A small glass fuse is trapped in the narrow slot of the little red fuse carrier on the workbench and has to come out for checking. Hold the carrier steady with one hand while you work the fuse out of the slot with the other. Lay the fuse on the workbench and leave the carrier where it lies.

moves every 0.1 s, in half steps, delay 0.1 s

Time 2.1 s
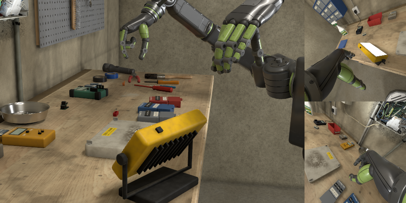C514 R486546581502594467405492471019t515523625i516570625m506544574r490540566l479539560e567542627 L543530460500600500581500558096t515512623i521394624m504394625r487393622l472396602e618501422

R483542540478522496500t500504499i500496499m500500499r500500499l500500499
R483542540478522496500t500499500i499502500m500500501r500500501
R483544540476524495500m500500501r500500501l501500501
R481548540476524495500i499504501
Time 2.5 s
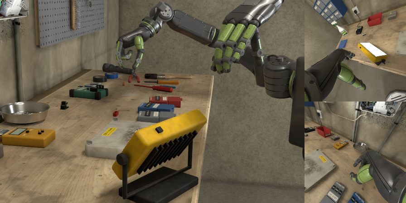C514 R482556590499587450401493490013t515527624i516567625m506544574r490540566l478539559e575544630 L543530460500600500581500558096t515512623i521394624m504394625r487393622l472396602e618501422

R481550540476522495500
R481556540476522494500
R481560538478522496500
R481564534480520496500
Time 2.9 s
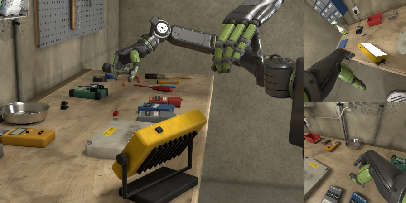C514 R478567598492576436400496508016t515525624i515569625m506544574r490540566l479539559e579548631 L543530460500600500581500558096t515512623i521394624m504394625r487393622l472396602e618501422

R483564528484516496500
R488558518492510498500
R492546508498504500500
R496534500500502500500
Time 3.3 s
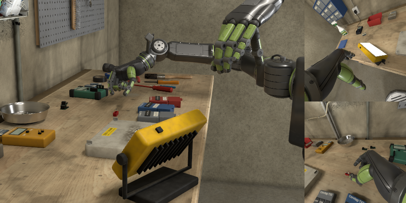C514 R474581604487570430402500518017t515525624i515569625m506544574r490540566l479539559e580552632 L543530460500600500581500558096t515512623i521394624m504394625r487393622l472396602e618501422

R498522496
hold
R500500496
hold
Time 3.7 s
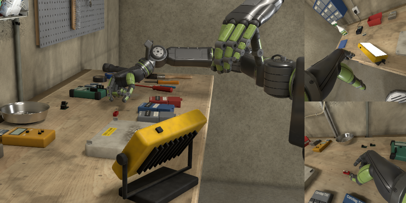C514 R474585603487570430402500518017t515525624i515569625m506544574r490540566l479539559e580554632 L543530460500600500581500558096t515512623i521394624m504394625r487393622l472396602e618501422

hold
hold
hold
R502494496
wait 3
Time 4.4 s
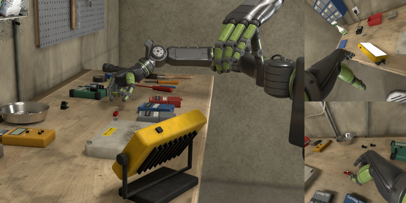C514 R474585603487570430402500518017t515525624i515569625m506544574r490540566l479539559e580553632 L543530460500600500581500558096t515512623i521394624m504394625r487393622l472396602e618501422

hold
R502502494
R504504490
R506504488
R504504490
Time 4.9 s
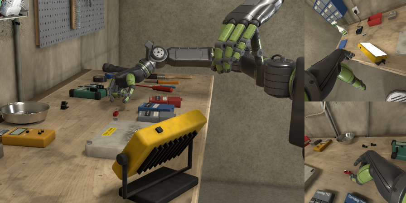C514 R474586602487570430402500518017t515525624i515569625m506544574r490540566l479539559e580553632 L543530460500600500581500558096t515512623i521394624m504394625r487393622l472396602e618501422

R504506490
R504506490
R504506490
R502506490
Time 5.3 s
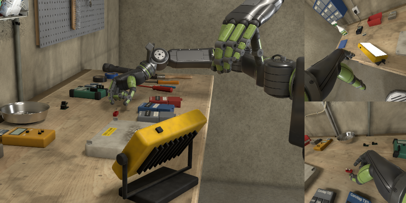C514 R475587600487570430402500518017t515525624i515569625m506544574r490540566l479539559e581553632 L543530460500600500581500558096t515512623i521394624m504394625r487393622l472396602e618501422

R500506492498500500500
R500506492
R500508492
R500508492
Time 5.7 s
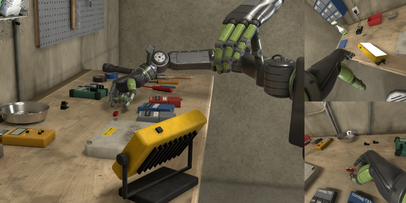C514 R475589599487569429402500518017t515525624i515569625m506544574r490540566l479539559e581554632 L543530460500600500581500558096t515512623i521394624m504394625r487393622l472396602e618501422

R498506492
R498506494
R498508494
R496508494
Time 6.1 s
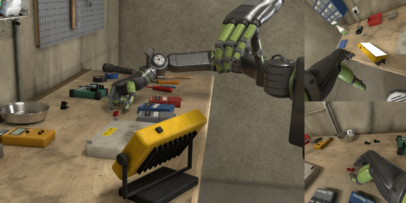C514 R475591598487569429402500518017t515525624i515569625m506544574r490540566l479539559e581554632 L543530460500600500581500558096t515512623i521394624m504394625r487393622l472396602e618501422

R496506494
R496506496
R496506496
R498506494
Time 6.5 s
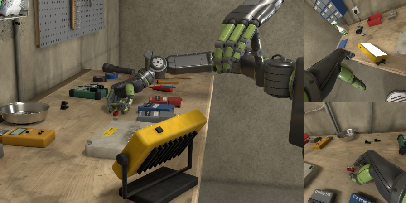C514 R474593597487569429402500518017t515525624i515569625m506544574r490540566l479539559e579555632 L543530460500600500581500558096t515512623i521394624m504394625r487393622l472396602e618501422

R500498498
hold
R502498498
hold
hold
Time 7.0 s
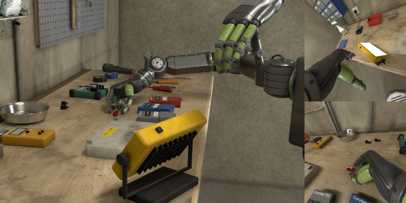C514 R473593597487569429402500518016t516525624i515569625m506544574r490540566l479539559e579555632 L543530460500600500581500558096t515512623i521394624m504394625r487393622l472396602e618501422

Rt499499501
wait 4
Rt499506500i500495500
hold
Rt499506500i500495500
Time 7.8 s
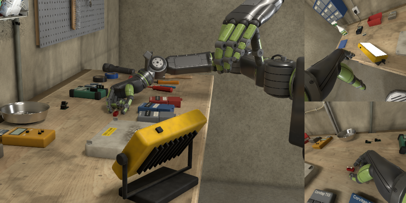C514 R474593597487569429402500518013t516527625i515567626m506544574r490540566l479539559e579555632 L543530460500600500581500558096t515512623i521394624m504394625r487393622l472396602e618501422

R500498498t499506499i500495500
Rt499506499i500495500
Rt499506500i501494500
Rt499504500i501494500
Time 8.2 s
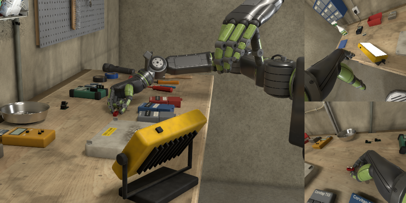C514 R474593597487569429402500518003t516534624i515561626m506544574r490540566l479539559e579555632 L543530460500600500581500558096t515512623i521394624m504394625r487393622l472396602e618501422

Rt499501499i500498499
Rt500508497i501491497m500500499r500500499l500500499
Rt501514495i502486495m500500497r500500497l500500497
Rt500509497i501492497
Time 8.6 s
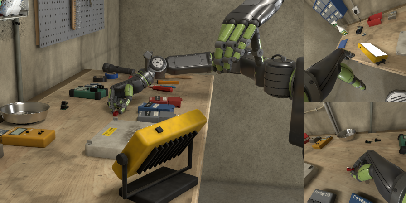C514 R474593597487569429402500518001t516535624i516558625m506544574r490540566l479539559e579555632 L543530460500600500581500558096t515512623i521394624m504394625r487393622l472396602e618501422

Rm500500497r500500497l501500497
Rm500500497r500500497
Rm500500497r500500497l501501498
Rm500500497r500500497l500500498
hold
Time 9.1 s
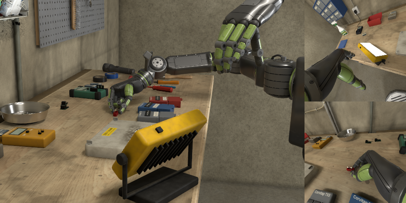C514 R474593597487569429402500518001t516536624i516559625m506544568r491540560l479539554e579555632 L543530460500600500581500558096t515512623i521394624m504394625r487393622l472396602e618501422

Rm500500497r500501497l500500498 Li499500500m500508500r500502501
Li497500500m500530494r500525500l501510505
Rt501508498m500500497 Li495500500m501552474r501555484l504540505
Rm500500497r499501499l500501499 Li495500500m502550454r502558458l507562483
Lm502528458r502536447l506550456
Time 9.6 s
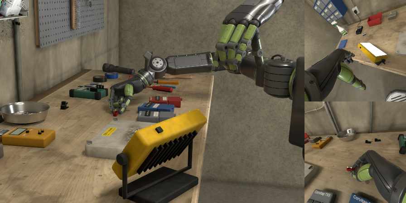C514 R474593597487569429402500518001t516536624i516559625m506544565r491541558l479539552e579555632 L543530460500600500581500558086t515512623i518395624m504428617r488424620l473412609e618501422

Ll503522457
Rm500501499r500501499l500501499 Ll500501478
Lr500500496l500500494
Ll501500498
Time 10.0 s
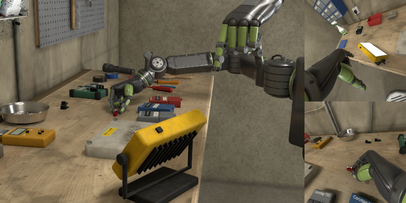C514 R474593597487569429402500518001t516536624i516558625m506545563r490541557l479541552e579555632 L543530460500600500581500558072t515512623i515395624m506456575r490460568l479461564e618501422

Ll501500498
hold
R502496498 Lt500498501i500504501l500500497
R502486496 L498500502t500488502i500517499l500500498
R502472494 L492504508500502502500t500488501i500517497
R506454484 L484506516500504502500t500488501i500514491
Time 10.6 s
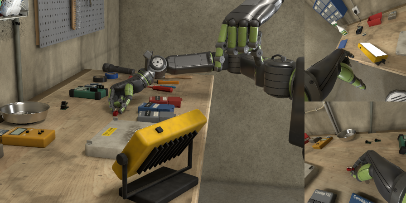C514 R474592597487569429402500518001t516536624i516558625m506545563r490542556l478541551e579554632 L543530461500600500581500558065t515509624i515402625m506456575r490460566l479461560e618501423

R511442472500498500500 L478508522502506502500i501512484
R519438452500496500500t501509497r500501499l500501500 L473512527502508504500i501511487
R525438433500492500500t501511496i501490497 L469514531502510506500t500499497i502510493
R530444421500490500500t501509497i501492498 L467516533502512508500t500495493i501509499
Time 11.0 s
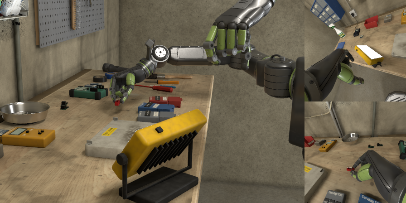C514 R476582591488569429401500517001t516536624i516559625m506545563r490542556l478542551e581550632 L538532466498600501584501555042t515497625i516423609m506456575r490460566l479461560e614502425

R532454415500488500500t501510497i501490497 L465516533502512508500t500490485i501507500
R534464411500488500500t501511496i502487495 L465518533502512508500t500489484i500505500
R534470407500486500500t502513495i503485494 L467518535502514508500t501490488i501504500e478510516
R534474407500484500500t502516494i503483493 L467518535504514508500t501490495i500503500e482510514
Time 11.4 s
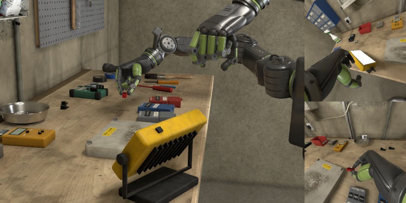C514 R483572573493570428400500509001t516536624i516559625m506545563r490543556l478542551e581545631 L530536473493600502588505547027t516486612i517432608m506456575r490460566l479461560e608505428

R534478407500484500500t502518493i503483493 L467520533504514510500t501489499i500502500
R536482407500484500500i503482493 L469522531502516510500t500497499i501505498m500500499r500500499l500500499
R536484407500484500500 L469522531502516508500t500502500i500501500r501500500
R534486405500484500500i503483494 L469524531504514508500t501498500i500499500
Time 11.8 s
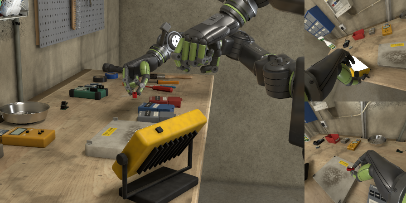C514 R490567553502570428400500497000t516536624i516558625m506545563r490543556l478542551e577542630 L523540481487599505592510537014t517475607i518436607m506456574r490460566l479461560e604508431

R534486405500486500500t502517494 L469526531504512508500l501500500
R536488405500486500500t501514495i502485494 L471530529502512508500t501495500
R536490405500486500500t501512496i502487495 L473534529502512508500t500495498i501505498r499500499
R534492411500488500500t501509497i501490496 L478534524502508506500t500500499i500500501r499500500
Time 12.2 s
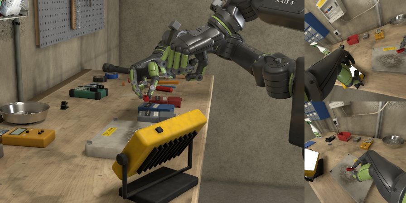C514 R498565533510570429401500486000t516537624i516558625m506545562r490543556l478542551e567542627 L516546489482598508595515528012t518473607i518435607m506456574r491460566l479461559e599513433

R532494419500490500500t501509497i501491497 L484534518502506504500t499500500i500499501e486514512
R527494431498492500500i501490497 L488530514t500500501
R523494440498494500500t500507498i501492498 L494528508500502502500
R521496454500496500500 L498522504
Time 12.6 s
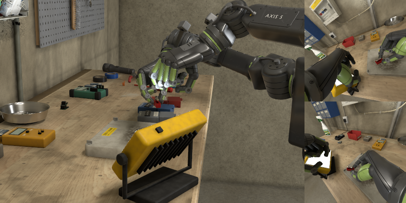C514 R504564515515570430402500479001t516536624i516559625m506545562r490543556l478542551e554548622 L511554493480597510596517523010t517471606i518436608m506456574r490460566l479461559e595517435

R515496466 L502516502
R510496480500498500500t501508498 L502508500
hold
L504498500
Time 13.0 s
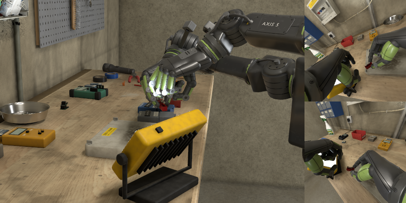C514 R507564508517570430403500477001t516536624i516559626m506545562r490543556l478542551e546552617 L510558494480597510596518523010t517471607i518435608m506456574r490460566l479461559e594518435

hold
hold
hold
L504496498
R504500500 L504494498
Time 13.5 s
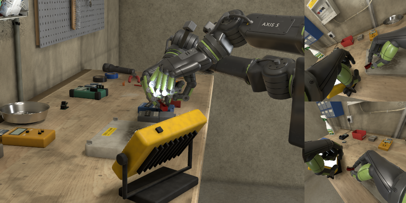C514 R507564508517570430403500476001t516536624i516559626m506545562r490543556l478542551e546552617 L510558494480597510596518523010t517471607i518435608m506456574r490460566l479461559e594519435

hold
L504496498
hold
hold
Rt501510497i502489496m500500501 L500500506
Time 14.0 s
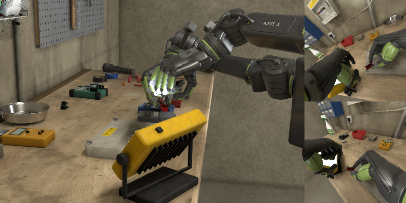C514 R507564508517570430403500476001t516536624i516559626m506545562r490543556l478542551e546552617 L511558494480597510596518523010t517471607i518435608m506456574r490460566l479461559e595518434

Rt502517494i503483493r500500501l501499501 L498500514
Rt502520492i504479491 L496504520
Rt502522491i504479491 L495506524500502500500
Rr499501499l500500499 L495510528
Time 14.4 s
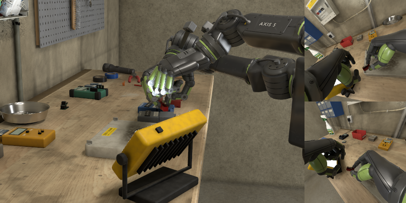C514 R507564508517570430403500476000t516536624i518558625m507545563r490543557l479541552e546552617 L509559497480597510596518523010t517471607i518435608m506456574r490460566l479461559e593519437

Rm500500499 L495514526500502502500
Rt503521492 L496516520
L498516514
L500512508
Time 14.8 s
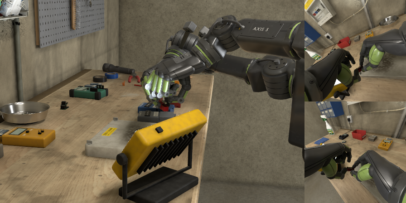C514 R507564508517570430403500476000t516537624i517558625m507545563r489543556l478541551e546552617 L508562502479597510596518521010t517471607i518435608m506456574r490460566l479461559e591520441

L502508504
L504504502
hold
hold
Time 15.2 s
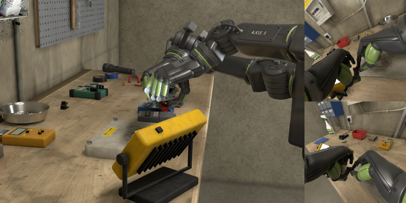C514 R507564508517570430403500476000t516537624i517558625m507545562r489543556l478541551e546552617 L508564503479597510596518521010t517471607i518435608m506456574r490460566l479461559e590522442

L502498498
Lt500495500i500505500
hold
Lt500498500i500505500
Lt500502500i501505500m500500501
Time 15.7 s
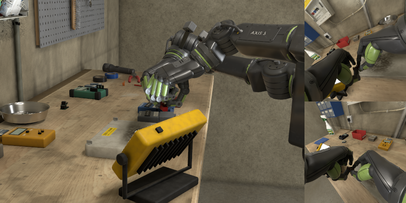C514 R507564508517570430403500476000t517537624i517558625m507545562r489543556l478541551e546552617 L508564503479597510596518521005t517468607i518440608m506456574r490460566l479461559e590522442

Rt504521492 Li501505500
Li501505500
Li500505499
Lt500496498i500503498m500500499
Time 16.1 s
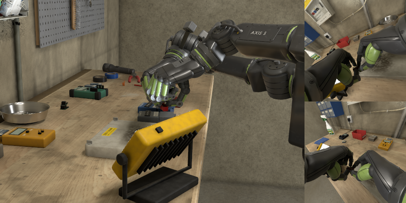C514 R507564508517570430403500476000t518537624i517558625m507545562r489543556l478541551e546552617 L508564503479597510596518521004t517470607i519446608m507456575r490460566l479461559e590522442

Lt501488495i501509494m500500497r500500498l500499498
Lt502481490i503515489r500500497l500500497
Lt503477486i505519485m500500497r500500497l501500497
Lm500500497r500500497l501499498
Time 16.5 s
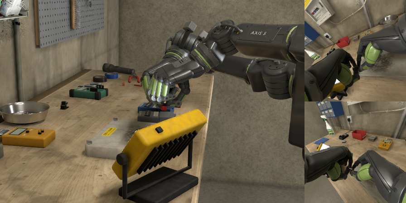C514 R507564508517570430403500476001t518535625i517557625m507545562r489543556l478541551e546552617 L508564503480597510596518521000t517466606i520449606m507456572r490460564l479461557e590522442

Rt503528487i503477489 Lt504475483i504518488m500500497r500500497l501499498
R504500496t499513494i502486494m500500501l500500501 Lt507477485i503516491m500500497l500500498
Rt498508496i501491496m500499502r500499502l501500502 Lm500500497r500500497l500500498
Rt496496502i499507502m500498512r501497510l501498509 Lt509477484i504515489m500500497l500500498
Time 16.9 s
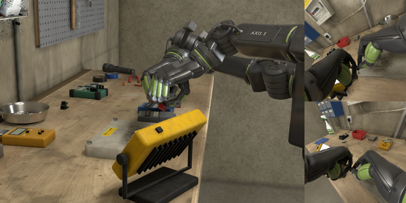C514 R507564508517570430403500476000t518544622i517551623m507545563r489543556l478541551e546552617 L508564503479597510596518521000t512463606i520453605m507456568r490460560l479460554e590522442

Rt497497503
Lm500500497r500499498l500499498
Rt498501501
Rt500514494i503484494m500501499r500500499l500500499 L504494500
